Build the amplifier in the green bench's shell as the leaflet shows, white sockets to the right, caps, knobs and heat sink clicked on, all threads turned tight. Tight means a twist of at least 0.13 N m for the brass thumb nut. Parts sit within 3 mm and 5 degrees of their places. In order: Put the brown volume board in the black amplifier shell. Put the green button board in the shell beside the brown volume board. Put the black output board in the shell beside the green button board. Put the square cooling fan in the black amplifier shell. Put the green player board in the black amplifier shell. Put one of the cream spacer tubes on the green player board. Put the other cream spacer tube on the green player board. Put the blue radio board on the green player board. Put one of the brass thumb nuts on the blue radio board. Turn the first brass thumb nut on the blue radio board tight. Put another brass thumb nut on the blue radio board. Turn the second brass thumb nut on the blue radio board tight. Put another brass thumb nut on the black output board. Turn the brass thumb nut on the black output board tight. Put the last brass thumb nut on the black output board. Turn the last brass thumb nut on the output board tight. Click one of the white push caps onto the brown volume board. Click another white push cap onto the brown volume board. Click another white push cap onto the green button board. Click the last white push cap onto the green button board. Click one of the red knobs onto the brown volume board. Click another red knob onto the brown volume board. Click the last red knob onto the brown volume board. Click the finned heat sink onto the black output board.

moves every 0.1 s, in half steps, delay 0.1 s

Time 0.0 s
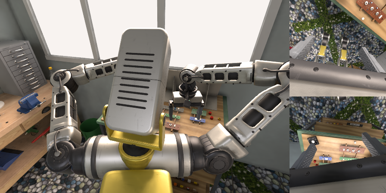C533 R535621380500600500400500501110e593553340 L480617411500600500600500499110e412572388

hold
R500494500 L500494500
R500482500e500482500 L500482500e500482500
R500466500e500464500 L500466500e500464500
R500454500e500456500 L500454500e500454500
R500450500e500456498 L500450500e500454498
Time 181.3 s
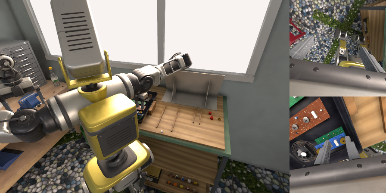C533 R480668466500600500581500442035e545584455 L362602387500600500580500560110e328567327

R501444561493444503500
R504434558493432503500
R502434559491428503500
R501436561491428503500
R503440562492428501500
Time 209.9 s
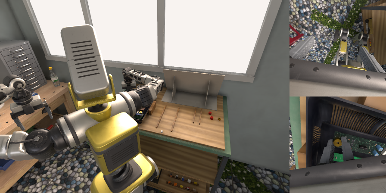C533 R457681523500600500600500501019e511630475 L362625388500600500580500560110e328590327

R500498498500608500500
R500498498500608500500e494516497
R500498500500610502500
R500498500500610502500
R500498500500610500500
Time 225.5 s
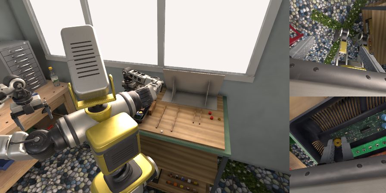C533 R458681523500600500583500445018e510631474 L362625387500600500580500560110e328590327

R500502498500534500500
R500502500500540500500
R500502500500538500500
R500502500500524500500
R500500500500510500500
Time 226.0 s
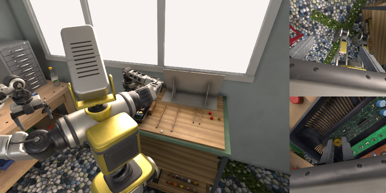C533 R457681523500600500565500424019e510632474 L362625387500600500580500560110e328590327

hold
hold
R500500500500500500510
R500500500500500500508
hold
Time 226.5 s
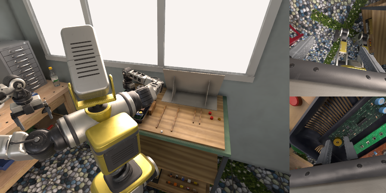C533 R457681523500600500563500422027e510632474 L362625387500600500580500560110e328590327

hold
R500496500
R500478500
R498454498500500500511
R495440485
R490440466
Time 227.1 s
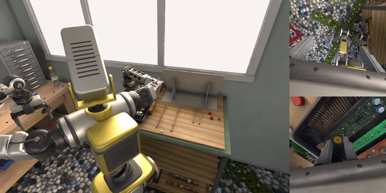C533 R457677523500600500563500422027e510630475 L362625387500600500580500560110e328590327

R491462435
R499484414
R537500417498496500500
R573504434
R595506448498496502500
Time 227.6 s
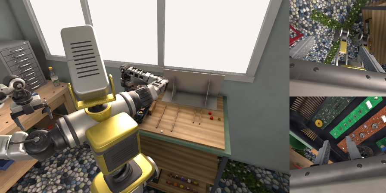C533 R459668506500600500564500423038e520628471 L362625387500600500580500560110e328590327

R601506457498494502500
R605506460498494500500
R604506462500496500500
R602504461500496500500
R602504461498496500500
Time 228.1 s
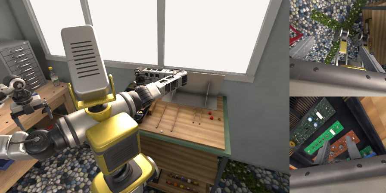C533 R485670494500600500567500426038e545607455 L362625387500600500580500560110e328590327

R602504463498494500500
R602504463
R602504461500496500500
R604504462500496500500
R602504461500494500500
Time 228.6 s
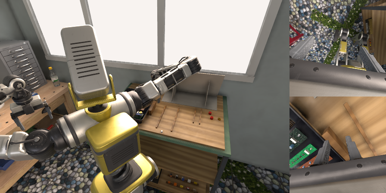C533 R513671484500600500570500429038e552581434 L362625387500600500580500560110e328590327

R602504463
R602506463500496498500e506484442
R604506462500494498500e508494443
R602504461498494500500e507500446
R602504461498494500500e506504452
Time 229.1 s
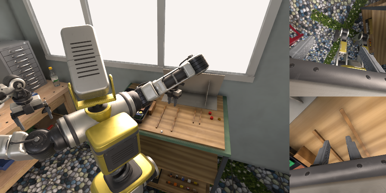C533 R541672473500600500573500432038e554574417 L362625387500600500580500560110e328590327

R602504461e508508457
R602504461500496498500e509514461
R602506463500494498500
R602506463500494500500
R602504461500496500500
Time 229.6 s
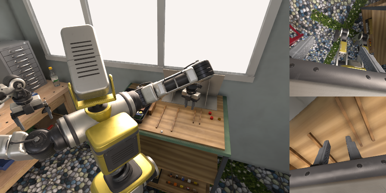C533 R568673463500600500576500435038e556577405 L362625387500600500580500560110e328590327

R602504461500496498500
R602504463500494498500e513538484
R602504463e514544490
R600506463498496500500e514546502
R591504465498494498500
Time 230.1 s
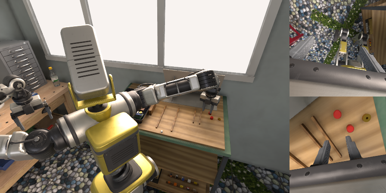C533 R596675452499600500579501438038e559586400 L362625387500600500580500560110e328590327

R572504474
R552502481500498498500
R528500491
hold
hold
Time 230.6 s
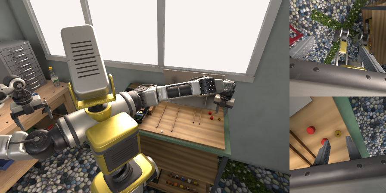C533 R613675446500600500581500441038e561595403 L362625387500600500580500560110e328590327

hold
R502514502
R504530503
R504538503
R502536500
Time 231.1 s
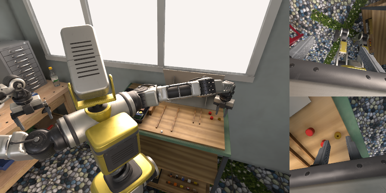C533 R613678446500600500581500441038e562597404 L362625387500600500580500560110e328590327

R500532500
R500526500
R500516500
hold
hold
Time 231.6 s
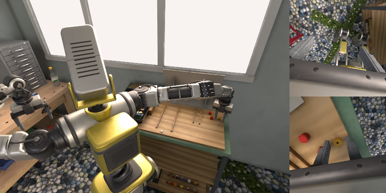C533 R614686446500600500581500441038e562601405 L362625387500600500580500560110e328590327

hold
R500498500500500500475
hold
R500500500
hold
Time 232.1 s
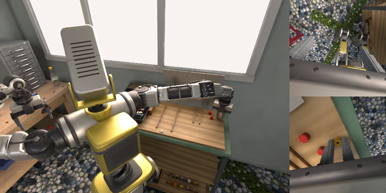C533 R614686446500600500581500441018e562601405 L362625387500600500580500560110e328590327

R500496502
R500478502
R500456500
R496438499500496500500
R485432503500492502500
R461442515500478502500
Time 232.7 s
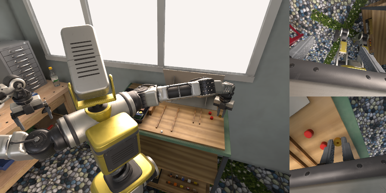C533 R613678446500600500581500442018e562596404 L362625387500600500580500560110e328590327

R435458523500466500500e488458474
R417476530500456500500
R407490534500450502500
R402498537500446502500
R400500537502446502500
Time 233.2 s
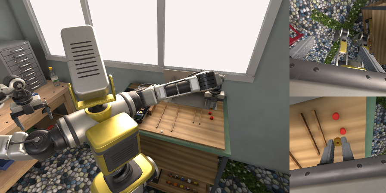C533 R596668453500600499596500471018e558584398 L362625387500600500580500560110e328590327

R400500535502448502500e496486499
R398500535500448500500e499492506
R398500537500446500500
R400500537500446502500
R402500537500446502500
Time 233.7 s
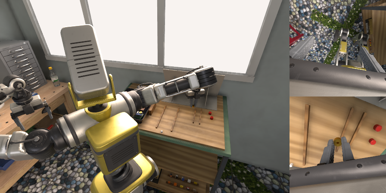C533 R568668463500600500598500521018e557580399 L362625387500600500580500560110e328590327

R400500537500446502500
R400500537500446500500e505512540
R400500537502448500500e504514545
R400500537502448502500e503516553
R400500535500446502500e501520563
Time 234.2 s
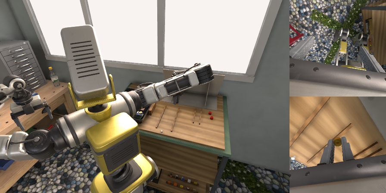C533 R541668473500600500575500566018e558581410 L362625387500600500580500560110e328590327

R400500535500446500500e498526571
R400500535500448500500e495532574
R398500537500448500500
R400498537500446500500
R402500539500446500500
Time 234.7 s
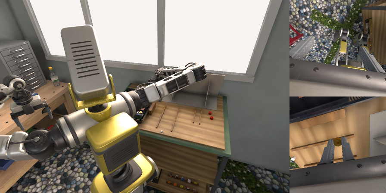C533 R514668483500600500534500594018e557589430 L362625387500600500580500560110e328590327

R405500544502448502500
R420500559502452502500
R444502575500460500500
R481510584500476500500
R512518581
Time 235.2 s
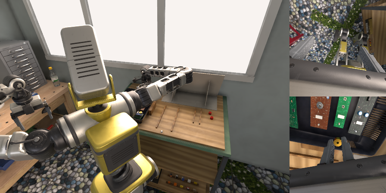C533 R492668497500600499488501599018e547605452 L362625387500600500580500560110e328590327

R519530552
R509538520
R504526503
hold
hold
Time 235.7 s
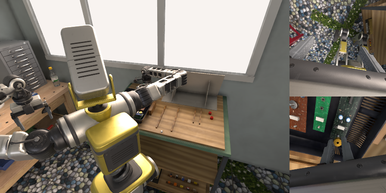C533 R494675509499600500485500599018e543610457 L362625387500600500580500560110e328590327

R500500500
R500502500
R500504502
R500508502
R500516502
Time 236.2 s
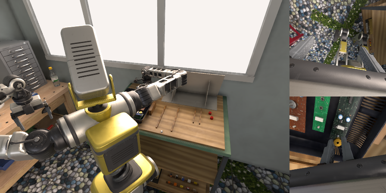C533 R494675509500600500485500599018e543610457 L362625387500600500580500560110e328590327

R500522500
R500524500
R500522500
R500514500
hold
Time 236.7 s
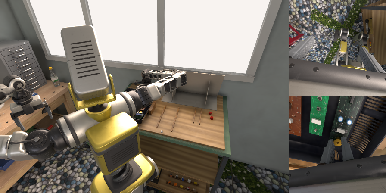C533 R494681509500600500485500599018e543611458 L362625387500600500580500560110e328590327

hold
R500502500500508500500
R500502500500520498500
R500502500500552498500
R500502500500586500500
R500502500500602500500
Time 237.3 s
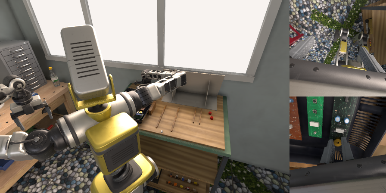C533 R494681509500600500504500600018e542612458 L362625387500600500580500560110e328590327

R500502500500604500500
R498502500500604500500
R498502500500604500500
R498502500500604500500
R498502500500604500500
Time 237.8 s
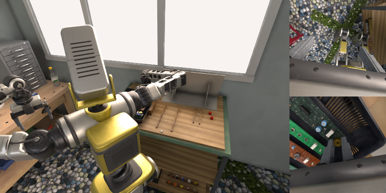C533 R494681509500600500584500555018e542612458 L362625387500600500580500560110e328590327

R498502500500604500500
R498502500500602500500
R498502502500602500500
R498502502500604500500
R498502502502604500500
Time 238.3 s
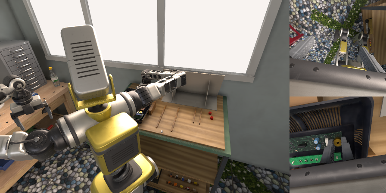C533 R494681509501600500593499463018e542612458 L362625387500600500580500560110e328590327

R498502502502604500500
R498502502500604502500
R498502502500602502500
R498502502502602500500
R498502502502598500500
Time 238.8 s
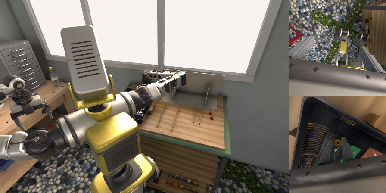C533 R494681509500600499522499402018e542612458 L362625387500600500580500560110e328590327

R498502502500572500500
R498502502500542502500
R498502502502520502500
hold
R498502502500500500500
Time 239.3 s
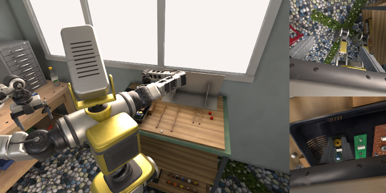C533 R494681509500600500466500406018e542612458 L362625387500600500580500560110e328590327

hold
hold
R500500500500500500500
hold
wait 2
R500500500500500500510
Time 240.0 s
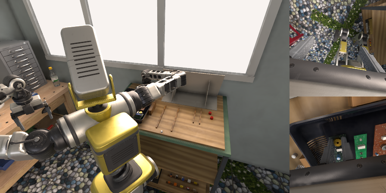C533 R494681509500600500465500406018e542612458 L362625387500600500580500560110e328590327

R500500500500500500509
hold
R500502500500492500500
R500502502500482500500
R500502502500450500500
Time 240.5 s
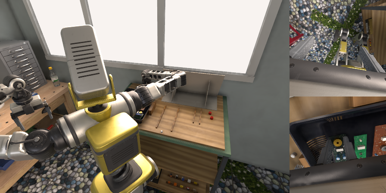C533 R494681509500600500469500405027e542612458 L362625387500600500580500560110e328590327

R500500500500414500500
R500500500500396500500
R500500500500392500500
R500500500500390500500
R498500500500390500500
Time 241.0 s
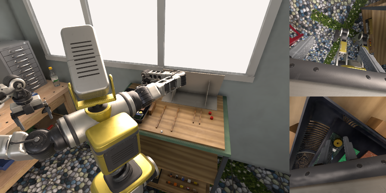C533 R494681509501600500549499413027e542612458 L362625387500600500580500560110e328590327

R500500500500390500500
R500500500500390500500
R500500500500390500500
R500500500500390500500
R500500500500390500500
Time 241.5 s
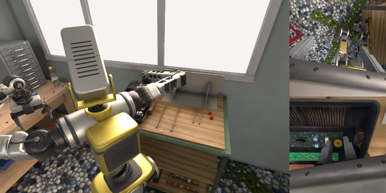C533 R494681509501600500600499497027e542613458 L362625387500600500580500560110e328590327

R500500500500390500500
R500500500500390500500
R500500500500390500500
R500500500500390500500
R500500500500390500500
